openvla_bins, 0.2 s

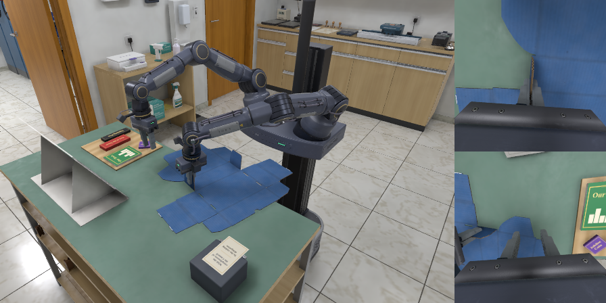R -315 -28 1232, 9 88 46, -76 -24 60, 40. L -143 113 1197, -9 78 62, 79 -32 52, 2. Base. Camera 770, 0 -85 -53

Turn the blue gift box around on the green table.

128 128 128 128 128 128 93 123 121 139 128 154 143 1 128 128 128
